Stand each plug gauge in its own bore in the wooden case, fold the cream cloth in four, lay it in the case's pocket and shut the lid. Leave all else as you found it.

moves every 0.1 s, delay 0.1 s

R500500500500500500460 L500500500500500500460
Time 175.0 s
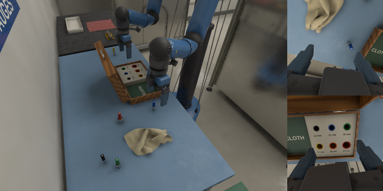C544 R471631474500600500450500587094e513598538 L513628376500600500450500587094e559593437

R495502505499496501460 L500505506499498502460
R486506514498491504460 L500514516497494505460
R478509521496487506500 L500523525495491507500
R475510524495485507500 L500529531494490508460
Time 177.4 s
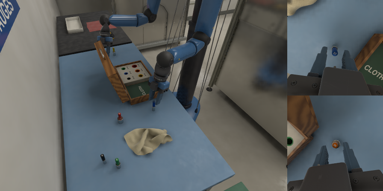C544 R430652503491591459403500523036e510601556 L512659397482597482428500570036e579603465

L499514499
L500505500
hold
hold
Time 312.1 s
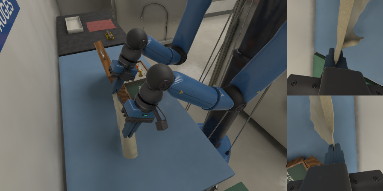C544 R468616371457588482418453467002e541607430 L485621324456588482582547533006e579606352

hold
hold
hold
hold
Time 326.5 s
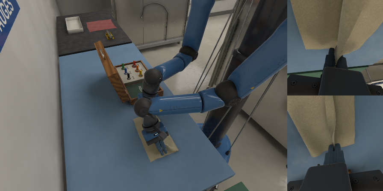C544 R499666382484599494409483463002e560615447 L520669332537587467590476536006e577605358

R493499497 L482500493
R494499498 L485500494
L491499497
R500500500
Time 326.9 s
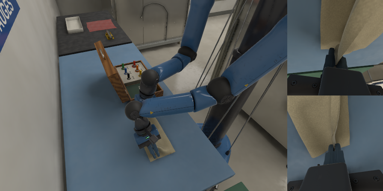C544 R496666381484599494409483463002e558615445 L512669329537587467590476536006e568600357

hold
L501500500
R500500500500500500540 L500500500500500500536
hold
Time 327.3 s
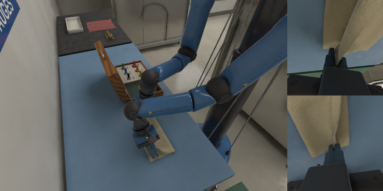C544 R496666381484598494409483463002e558615445 L512669329537587467590476536006e567599356

L500500500
hold
hold
hold
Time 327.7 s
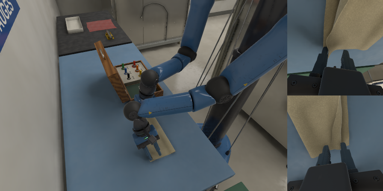C544 R496666381484599494409483463033e558615445 L511669329537587467590476536040e567599356

hold
hold
R499497500 L499497499
R494486498 L492486497
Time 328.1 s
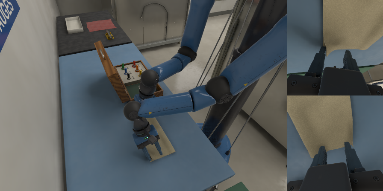C544 R496666381484599494409483463042e557615445 L511669329537587467590476536042e567599356

R489477495500502500500 L486476494501498501500
R492480492500509499500 L490482491502492503500
R499488490500516498500 L497495489504487505500
R503495490501518498500 L502504490505485507500
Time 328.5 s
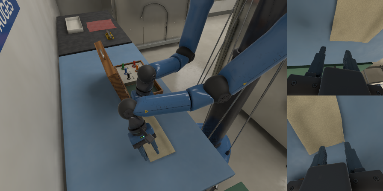C544 R493658378484599495405484472042e554614442 L507662326536589472587478543042e564597354

R506498491501518498500 L505507491505484507500
R507499491500518498500 L507507492504483507500
R507500492500519498500 L507506493503483507500
R506500492500519498500 L507504494503484508500
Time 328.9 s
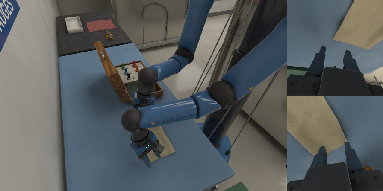C544 R496657374487599500401487500042e552612437 L510665321531594487576483563042e567598349

R506500492500518498500 L506502494503484508500
R506499491499518498500 L505499495503484507500
R506499490499518498500 L505495495503483507500
R506499491499518498500 L505491496503483508500
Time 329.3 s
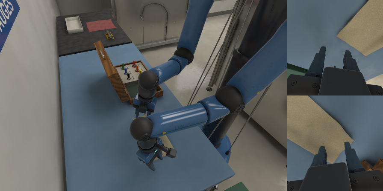C544 R498657370490599503405490528042e550611433 L512665319522598498560488579042e574602347

R506498491499519498500 L504489497502484508500
R506499491499519498500 L504486497502484507500
R506499491499518498500 L504484497502484507500
R506499491499518498500 L503483497502484508500
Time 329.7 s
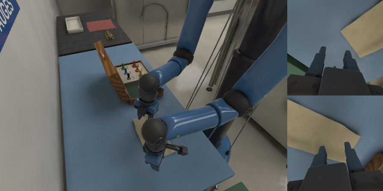C544 R501657366494600504417493555042e549610430 L514660317509599505538491592042e581606346

R506499490498518498500 L502483497501483508500
R506499491498518499500 L503484496501483508500
R506499491499519499500 L504486496500484508500
R507499490498519499500 L504488495499484507500
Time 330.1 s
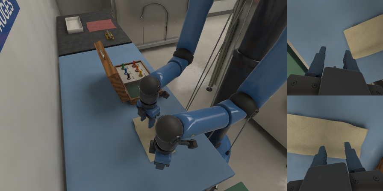C544 R504657362497600503435496576042e548609427 L515652316495600507514493599042e587609346

R506499490498518499500 L504489495499484507500
R505500492498516499500 L504490494498484508500
R504500493498514499500 L504492493498483507500
R503500496499508499500 L504493493497483507500
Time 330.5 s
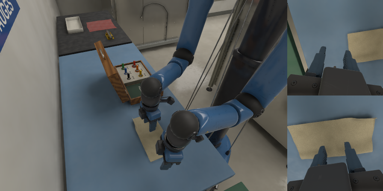C544 R506657358500600500458499591042e548608425 L517648313482598502490496599042e594611349

L504492494497484507500
L505492494496484507500
L505491493496484506500
L504491494497486505500
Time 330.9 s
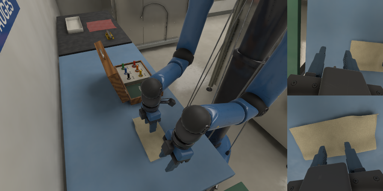C544 R507657357500600500462500592042e548608425 L519644310473596491465499594042e600613352

L503493495497489504500
L501496498498494502500
L500499500499498501500
L500500500
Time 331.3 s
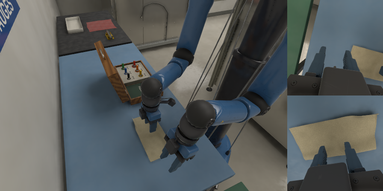C544 R507657357500600500462500592042e548608425 L520642309470594484452500588042e603614354

hold
R500501500500500500540
R501509500500500500540
R501517500500500500540
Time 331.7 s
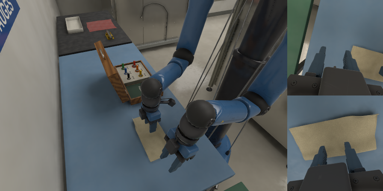C544 R506657357500600500462500592042e548608425 L520642308470594483452500588042e604614354

R500521500500500501540
R500522500500500501540
R501522500500500500528
R501521500
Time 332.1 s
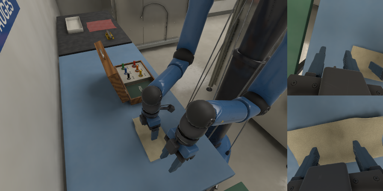C544 R507667357500600500462500592085e548608425 L520642308470594483452500588042e604614354

R500517500
R500512500
R500506500
hold
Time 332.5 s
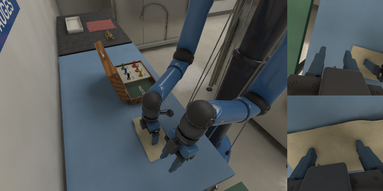C544 R507673357500600500462500592092e548608425 L520642308470594483452500588042e604614354

hold
hold
R500503501500500500492
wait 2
R501503501501500500492
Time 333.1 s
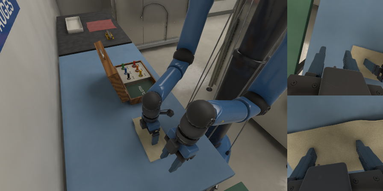C544 R507673357500600500462500592088e548608425 L520642309470594483452500588042e604614354

R501503501501500500492
R500503501500500500492
R500503501500500500492
R500503501501500500492
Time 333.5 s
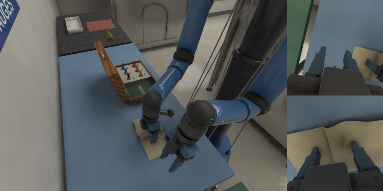C544 R507673357499600500462500592072e548608425 L520642308470594483452500588042e604614354

R501503501501500500492
R501503501500500500492
R500503502500500500492
R500503502501500500492
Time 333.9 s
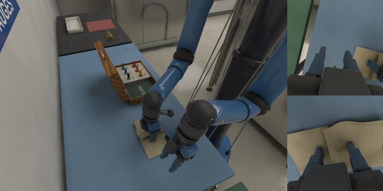C544 R507673357499600500462500592057e548608425 L520642309470594483452500588042e604614354

R501503501501500500492
R501503501500500499492
R500503501500500499492
R500503502501500500492
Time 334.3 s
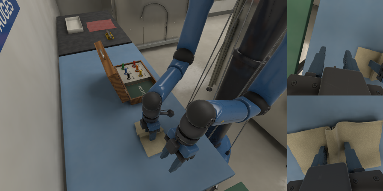C544 R507673357500600499462500592041e548608425 L520642309470594483452500588042e604614354

R501503501501500500492
R501503501500500500492
R501503501500500500492
R500503501500500500492
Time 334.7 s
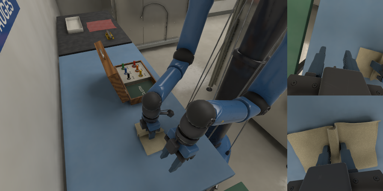C544 R507673357500600500462500592026e548608425 L520642309470594483452500588042e604614354

R500503501501500500492
R500503502501500500492
R500503502500500500494
R501503502500500500495
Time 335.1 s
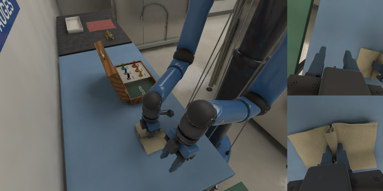C544 R507673357499600500462500592012e548608425 L520642308470594483452500588042e604614354

R501503502501500500496
hold
hold
R501503501500500499497
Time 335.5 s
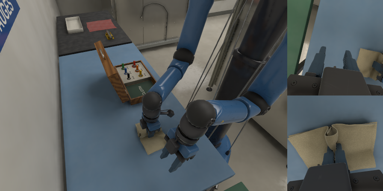C544 R507673357499600500462500592007e548608425 L520642309470594483452500588042e604614354

R501502501
R500495502
R500486501
R500481500
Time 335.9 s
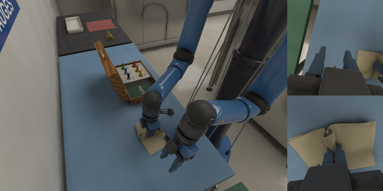C544 R507672357500600500462500592007e548608426 L520642309470594483452500588042e604614354

R501481500
R501488500
hold
hold
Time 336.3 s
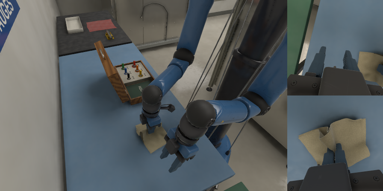C544 R507665357500600500462500592007e548608426 L520642308470594483452500588042e604614354

hold
hold
hold
hold
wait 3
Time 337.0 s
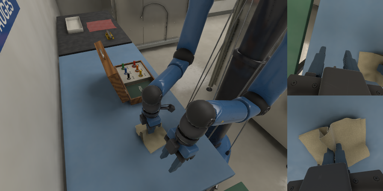C544 R507665357500600500462500592007e548608426 L520642308470594483452500588042e604614354

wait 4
R499485502499500503500
R499470505498500506500
R499463510497500508500
R499464516497500508500
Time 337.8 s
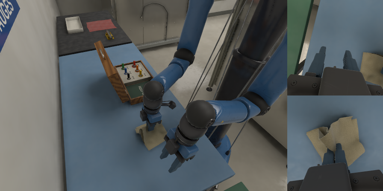C544 R506659358495600498462500592007e550609428 L520642308470594484452500588042e604614354

R500473527497500506500
R500484537498500503500
R500492542499500501500
R501497544499500500500
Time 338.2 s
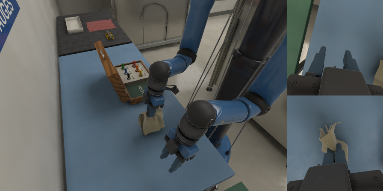C544 R506647369486599493462501592007e555613438 L520642308470594484452500588042e604614354

R502499544499500500500
R502499543498500500500
R502499543
R500500543499501501500
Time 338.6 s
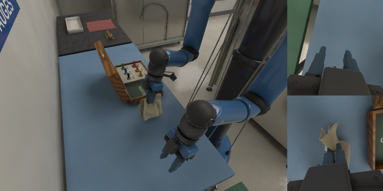C544 R507646388486599490461504592007e563616452 L520642308470594484452500588042e604614354

R497502542499500501500
R495504541499500500500
R491508540498500499500
R487511539
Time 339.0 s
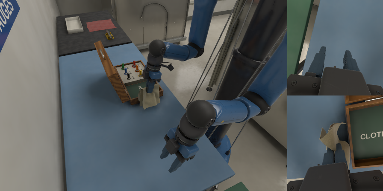C544 R505647407486598488461506592007e573616461 L520642309470594483452500588042e604614354

R485514537499500499500
R486517536499500498500
R486521535500500498500
R487522533500500497500
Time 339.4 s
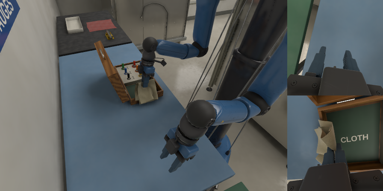C544 R499653424489598485461510592007e578615461 L520642308470594483452500588042e604614354

R489519528501500497500
R491516523502500497500
R492513518502500497500
R494509513502500498500
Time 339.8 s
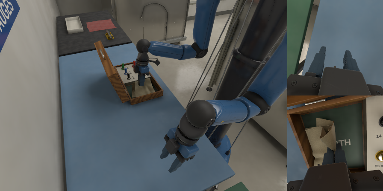C544 R494661437493599486461511592007e576615458 L520642309470594483452500588042e604614354

R498504507501500499500
R499501502
hold
hold
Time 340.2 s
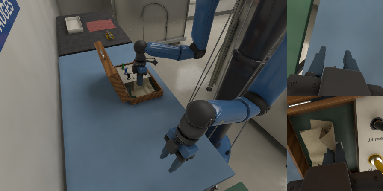C544 R492664441496599487462511592007e574616458 L520642308470594483452500588042e604614354

R497502503499504500500
R494505506498509499500
R493506507498510499500
R494506507498509500500
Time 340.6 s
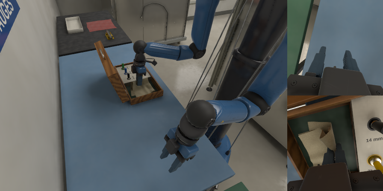C544 R491665442495599486468512594007e573616457 L520642308470594483452500588042e604614354

R496503505499506500500
hold
hold
hold
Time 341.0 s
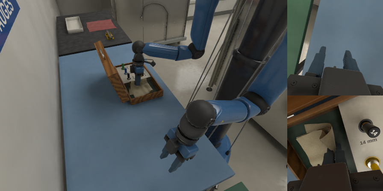C544 R489667444494599485476514596007e572616457 L520642308470594483452500588042e604614354

R504500495499497500500
R506501491499494499500
R507501490498493499500
R507500490498493499500
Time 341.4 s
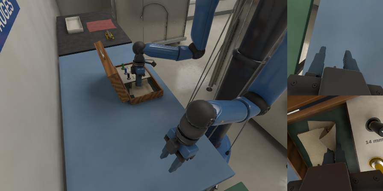C544 R491667441496599483471515594007e573616457 L520642308470594483452500588042e604614354

R507500489498493499500
R507500489498493500500
R507500490498493500500
R506500491499494499500
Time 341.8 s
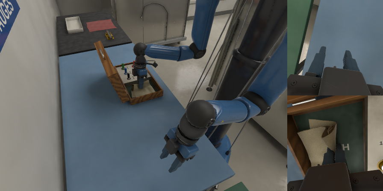C544 R494667437498598480461518590007e574616458 L520642308470594483452500588042e604614354

R504500495499496499500
hold
hold
hold
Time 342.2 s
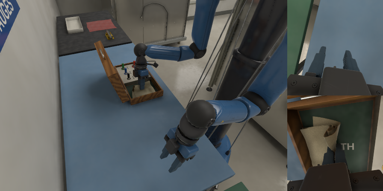C544 R495667435500598479457519588007e574616458 L520642308470594483452500588042e604614354

R500500500500500500527
hold
hold
hold
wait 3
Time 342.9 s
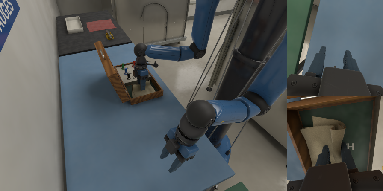C544 R495667435500598479457519588034e574616458 L520642308470594483452500588042e604614354

hold
R499497503
R496491510
R494486515
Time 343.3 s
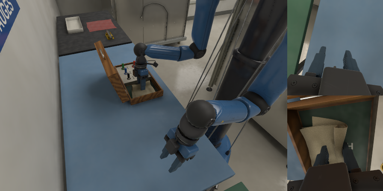C544 R495666436500598479457519588034e574616458 L520642308470594483452500588042e604614354

R494484516
R492480515499504501500
R488474511497510502500
R486472505496515503500
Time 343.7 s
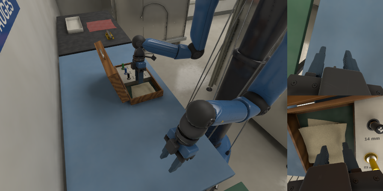C544 R491658443498597477461520590034e572616457 L520642308470594483452500588042e604614354

R486473500495517503500
R487476497495517504500
R487478496496518505500
R487478495496518505500
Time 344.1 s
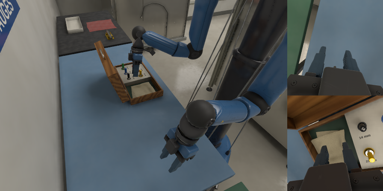C544 R485646442486595473484525595034e569616457 L520642308470594483452500588042e604614354

R488477495496517505500
R488477496496517506500
R487478496497518506500
R487477496497518506500
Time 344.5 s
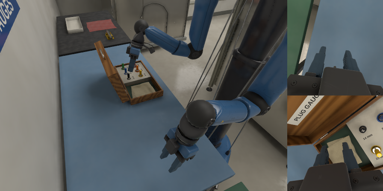C544 R479636440471592473508530595034e569616457 L520642308470594483452500588042e604614354

R487476497497517507500
R487476498498517507500
R487476498499517507500
R487476498499517506500
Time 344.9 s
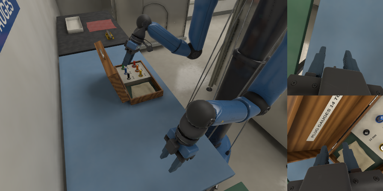C544 R474626439455587480530536589034e569616457 L520642308470594483452500588042e604614354

R486476499500518506500
R486476499501518507500
R486477498501517507500
R486477498501517507500
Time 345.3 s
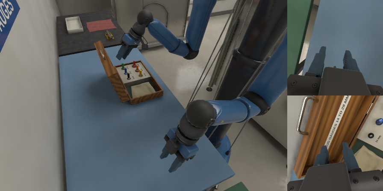C544 R467615438443582494549539578034e564616456 L520642308470594483452500588042e604614354

R486477499502518507500
R487479499503518506500
R486482498503517505500
R485485497504517505500
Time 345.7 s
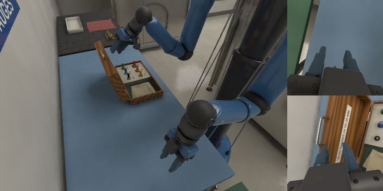C544 R461605438436576514564543563034e555615452 L520642308470594483452500588042e604614354

R485487497504518505500
R485491498505518503500
R484495497505518502500
R485499497505516502500
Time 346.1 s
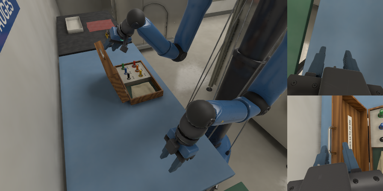C544 R454600436439570536577543546034e545612445 L520642308470594483452500588042e604614354

R487503497504513501500
R492503498503509501500
R497501500
R500500501500501500500
